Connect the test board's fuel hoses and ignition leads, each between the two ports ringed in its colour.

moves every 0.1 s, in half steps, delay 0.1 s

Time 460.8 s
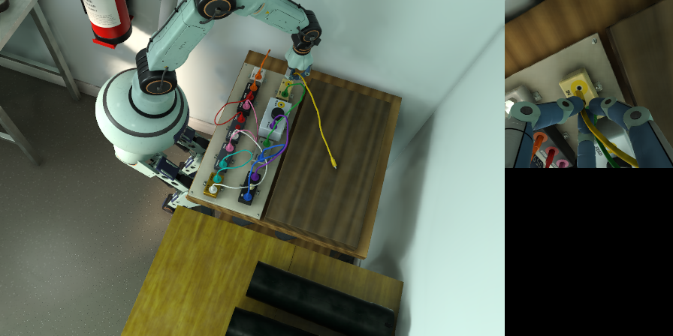C565 R561830497500600500529500404005t500484644i507504647m493500644e492719477

hold
R503510498
R505518496
R502518496
R498512497
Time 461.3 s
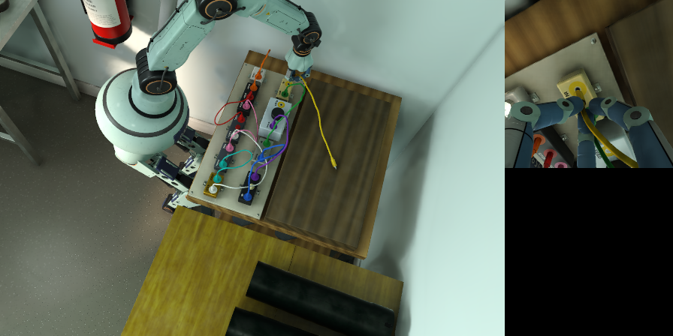C565 R562832497500600500529501404005t500484644i507504647m493500644e493719477

R495510496
R495510496
R494508502
R493504508
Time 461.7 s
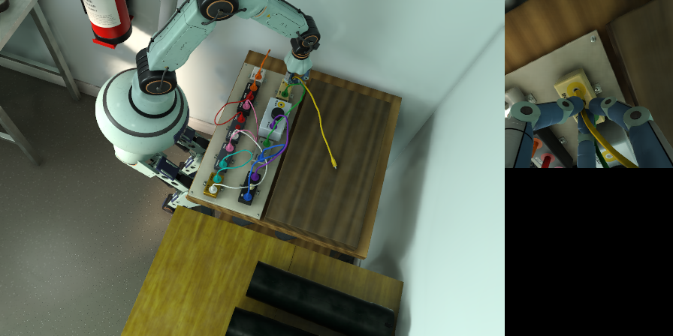C565 R561834496500600500529501404005t500485644i507504647m493500644e493720477

R493504510m500505503
R493504510m500508505
R492506513m501509504
R494504512t500505499m502505502
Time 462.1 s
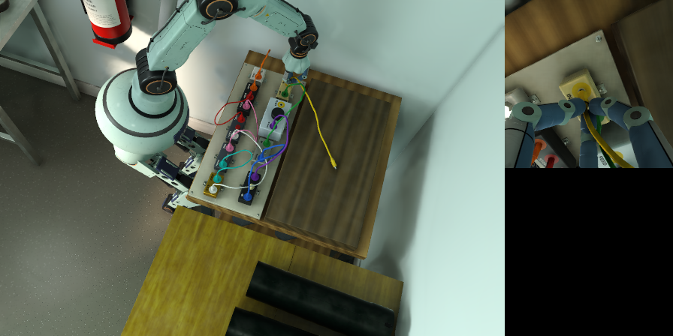C565 R559835497500600500529500404004t500489641i507504647m492506648e493720477

R495502506t500503502i499498500m502498500
Rt500503502i498496499m502492497
R498504501
Ri499498499m500492496
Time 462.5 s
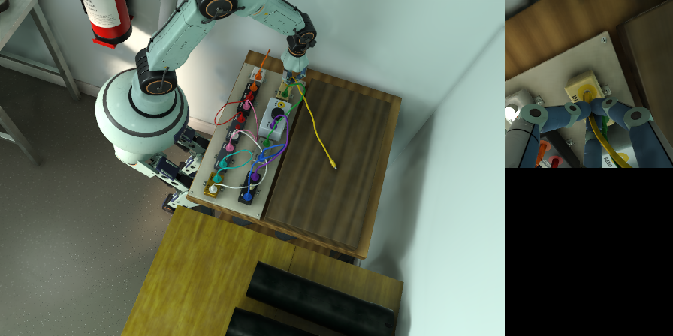C565 R559835499500600500529500404003t500494642i508506647m493510649e493719478

Ri498497499m501488495
Ri497496498m501483493
Ri496495497m504480491
Ri495494496m508481490
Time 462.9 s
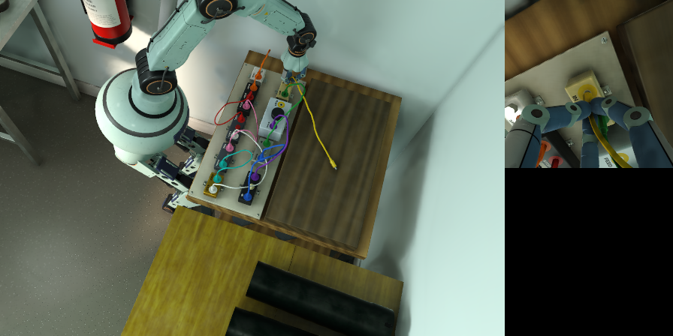C565 R559835499500600500529500404003t500494642i508505647m489505648e493719478

Rm510495494
Rt500502500i498499499m506507501
Ri499500500m504510503
Ri499500500m504510502
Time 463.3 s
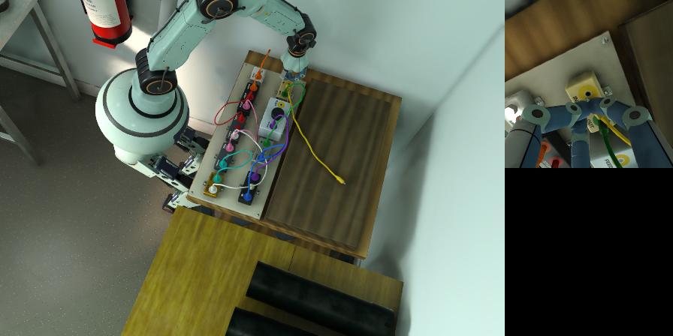C565 R558835499500600500529500404002t500494643i507504647m489494644e493719478

hold
Rt500486504i510505499m493512500
Rt500479503m491510499
Rt500479503i510506500m491507500
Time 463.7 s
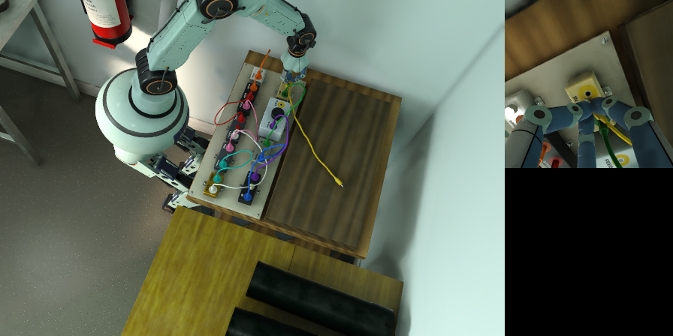C565 R558835499500600500529500404004t500493644i510506647m489505647e493719478

Rt500482501
Ri503502500
hold
hold
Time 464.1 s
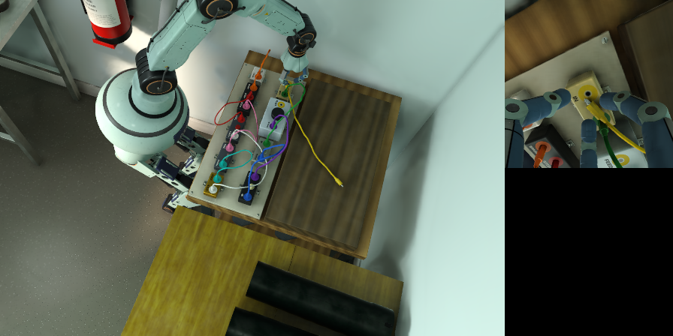C565 R558835499500600500529500404036t500468647i519511647m480511647e493719478

hold
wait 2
R498504494500514500500
R495508486500528500500
R494516485500532500500
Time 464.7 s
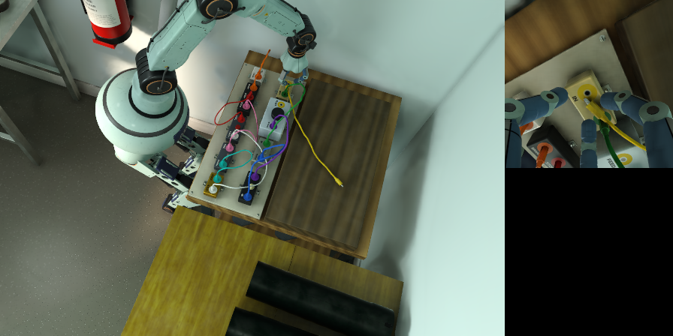C565 R558836498500600500522500402037t500466647i520512647m480511647e493719478

R495522486500528500500
R497522492
R499518498500504500500
R500512500
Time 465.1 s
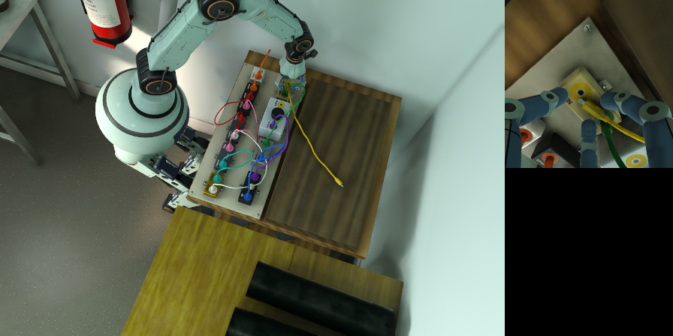C565 R557840496500600500506500400037t500466647i520512647m480511647e494720477

hold
hold
R500500500
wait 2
Ri496497501m505497501
hold
Ri495497501
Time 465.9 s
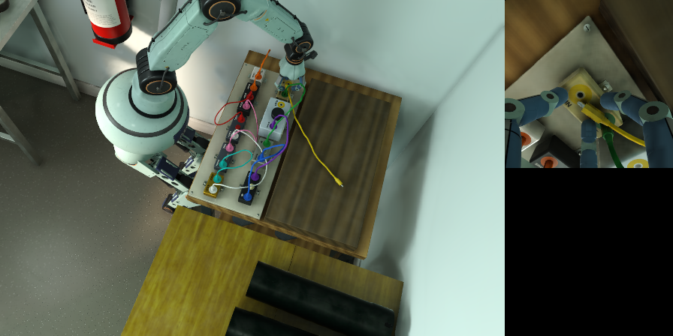C565 R557841496500600500506500400036t500466647i519511647m481511647e495721477

Ri495497501m505497501
Ri495497500m505497500
Ri494497499m506497499
Ri493496498m507496498
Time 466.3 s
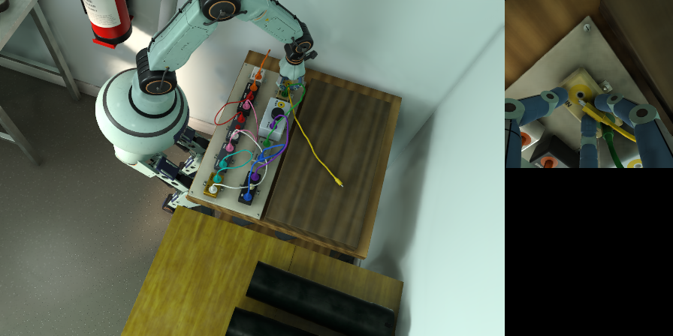C565 R557841496500600500506500400027t500466647i513508648m487508649e495721477

Ri492497498m508496498
Ri491497497m508497497
Ri489498496
Ri487499494
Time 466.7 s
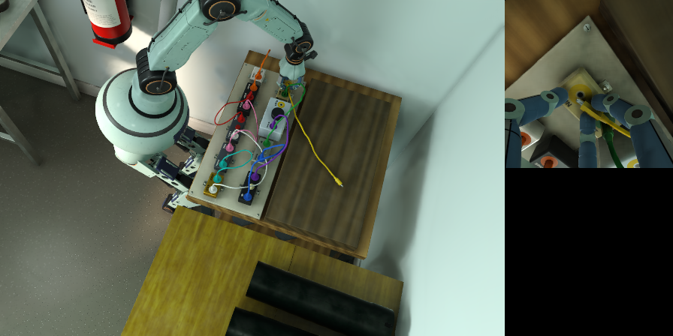C565 R557841496500600500506500400024t500466647i512505649m488505649e495721477

Ri486500494
Ri486501494
R500494503
R499488506
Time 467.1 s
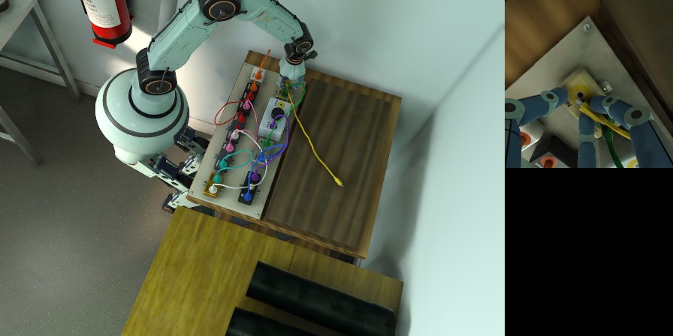C565 R557841496500600500506500400024t500466647i510505648m487505649e495721477

R502482509
R503480515
R505478521
R507482520
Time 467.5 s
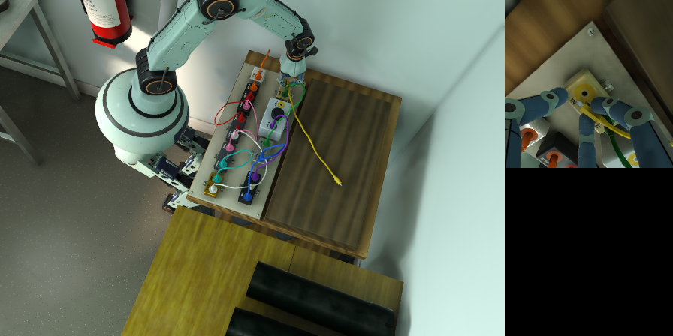C565 R558838498500600500506500400024t500466647i509506648m486505649e493720478

R505490511
hold
hold
R516494505500504500500
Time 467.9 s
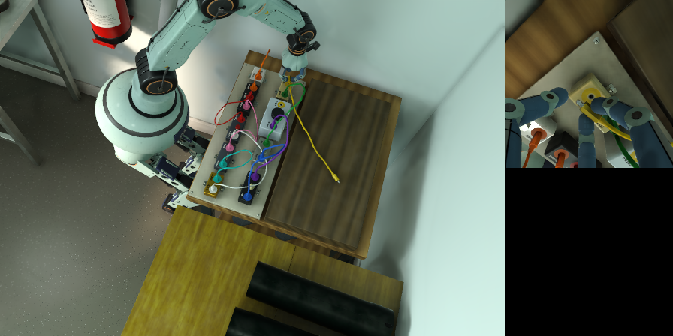C565 R559835501500600500506500400024t500466647i509506648m486505649e493720478

R536490508500508500500
R555490507500510500500
R566492499500512500500
R569496489500510500500
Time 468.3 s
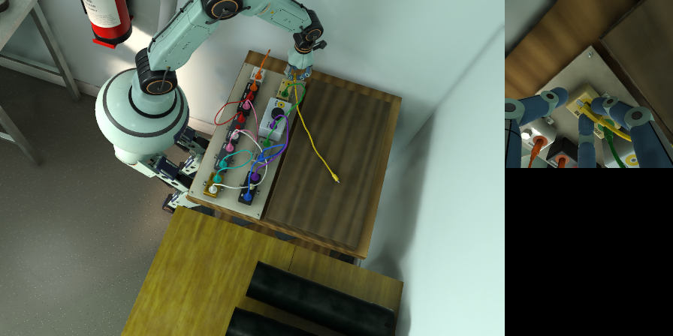C565 R565834502500600500501500400024t500466647i509507648m485505649e497722479

R570500481500508500500
R569504476500506500500
R565506474499506498500
R565512470
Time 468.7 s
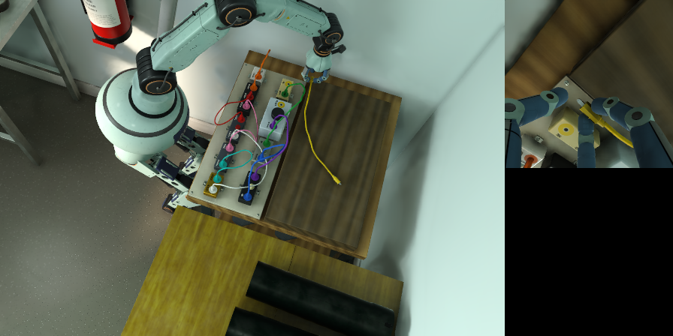C565 R581834499499600500495500400024t500466647i508507648m485504649e507729480

R561516468
R549520472
R535520480
R522520486
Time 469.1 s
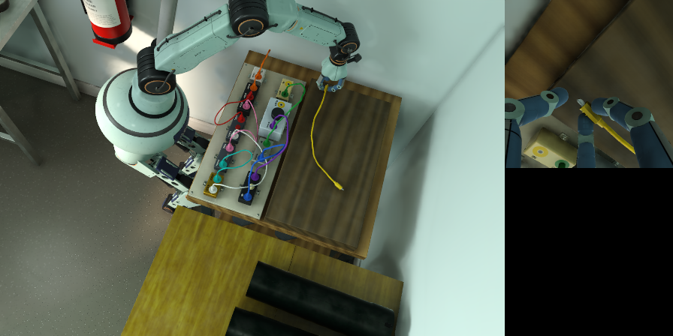C565 R593837492499600500493500400024t500466647i508507648m485504649e516738479

R511518492
R505514496
R502510499
hold
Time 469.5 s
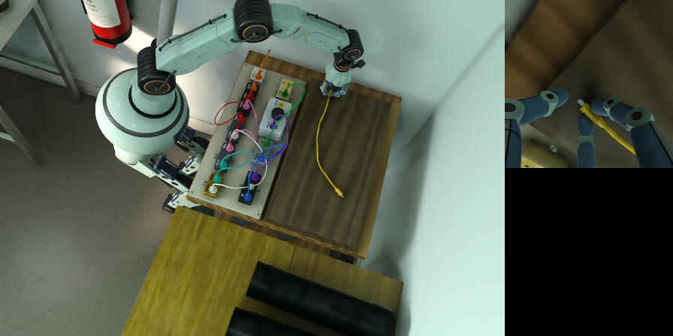C565 R597841490500600500493500400024t500466647i508507648m485504649e519741479

hold
hold
hold
hold
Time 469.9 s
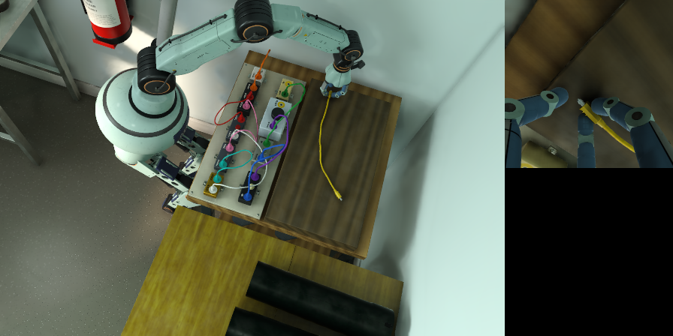C565 R597841490500600500493500400024t500466647i508507648m485504649e519741479

hold
Rt500487500i505503500m495503500
Rt500485501
Rt500485501
